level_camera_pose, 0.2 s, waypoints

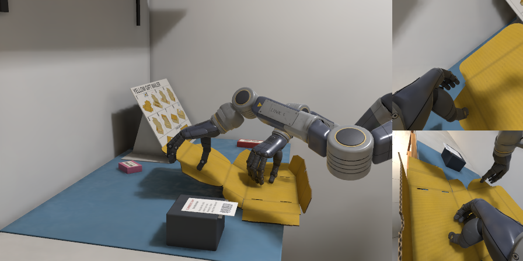R 218 412 1213, -11 99 -8, -79 -14 -59, 32, tips 16 23 125, 21 69 126, 4 70 125, -13 70 122, -27 72 109. L -21 329 1113, -25 97 1, 95 25 -17, 60, tips 15 -10 124, 21 -85 125, 4 -85 125, -12 -85 122, -28 -87 109. Base. Camera 1253, 0 21 98, 100 -1 0
R554603553489599492421486441032t500500500i500500500m500500500r500500500l500500500 L495582528475597501595525483060t500500500i500500500m500500500r500500500l500500500 B500500500

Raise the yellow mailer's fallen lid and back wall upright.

R554606554489599491421486440033t492499501 L494583528475597501595525483061t499501500l500499500
